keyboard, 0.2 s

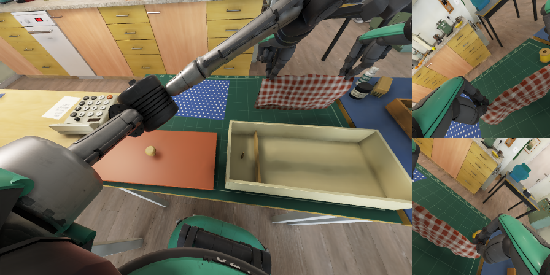R 381 250 363, 0 100 0, 12 0 99, 0, tips 13 41 122, 26 47 125, 6 54 123, -10 43 56, -22 42 50. L 180 251 385, -1 100 0, -11 0 -99, 0, tips 15 -43 122, 25 -51 126, 5 -48 121, -10 -43 56, -22 -42 51. Base. Camera 421, -6 83 55, 100 7 0

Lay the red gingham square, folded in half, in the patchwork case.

R> d9 r7 s37 L> d8 r7 s34 e1
